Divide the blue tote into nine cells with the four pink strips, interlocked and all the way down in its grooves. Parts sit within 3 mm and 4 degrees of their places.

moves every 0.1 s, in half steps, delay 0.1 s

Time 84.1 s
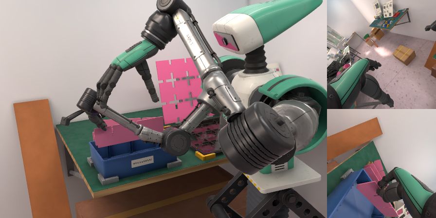C516 R438603548534585541451479585000t516539623i524551626m507552625r490543556l478542551e506609519 L480546433500600500598500520096t515512623i521394624m504394625r487393622l472396602e538551379

hold
R500500498500498500500
hold
hold
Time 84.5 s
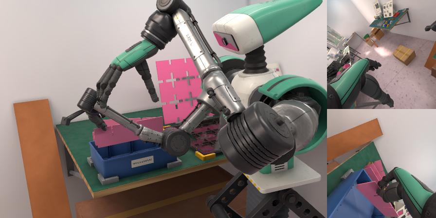C516 R438603548534585541451479584000t516539623i524551626m507552625r490543556l478542551e506609520 L480546433500600500598500520096t515512623i521394624m504394625r487393622l472396602e538551379

R500502500
R500506500502502498500
R500508500503502496500
R500508500503500496500
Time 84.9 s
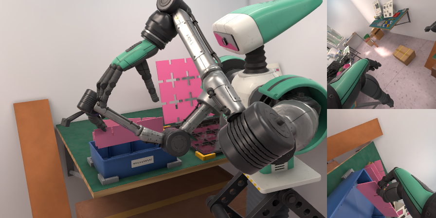C516 R438604548535584542451478584000t516539623i524551626m507552625r490543556l478542551e506609520 L480546433500600500598500520096t515512623i521394624m504394625r487393622l472396602e538551379

R500510500
R500512500500500498500
R500512500500500498500
R498512498
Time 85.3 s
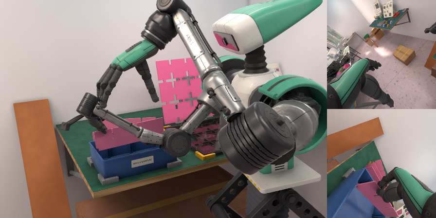C516 R438607548536583542451478584000t516539623i524551626m507552625r490543556l478542551e507610520 L480546433500600500598500520096t515512623i521394624m504394625r487393622l472396602e538551379

R496512497e499504508
R496510497t498525488e498504510
R500508500e501504508
R502508502497500504500e503506505
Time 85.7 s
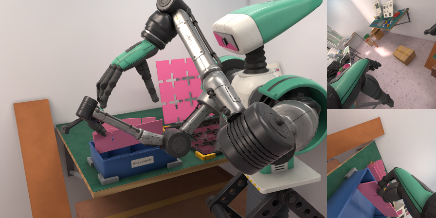C516 R437609547536583543450478584000t516539623i524551626m507552625r490543556l478542551e507611522 L480546433500600500598500520096t515512623i521394624m504394625r487393622l472396602e538551379

R504506503497500506500e505508505
R506504503497500506500e507510505
R504502503497500504500
hold
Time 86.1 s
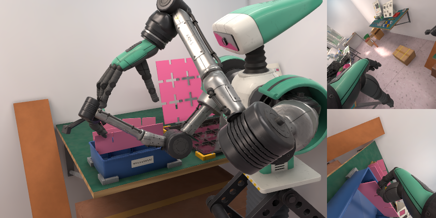C516 R438610548533585541451478585000t516539623i524551626m507552625r490543556l478542551e508612523 L480546433500600500598500520096t515512623i521394624m504394625r487393622l472396602e538551379

hold
R500510500
R500522500500500502500e505510509
R500532500e508514515
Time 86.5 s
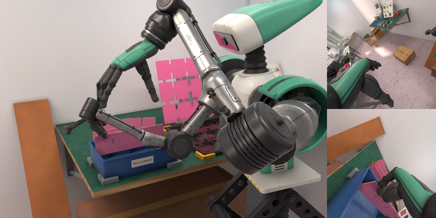C516 R438612548533585541451478585000t516539623i524551626m507552625r490543556l478542551e508613523 L480546433500600500598500520096t515512623i521394624m504394625r487393622l472396602e538551379

R500538500e508514515
R500542500e508514515
R500544500e508512515
R498536500e504508513
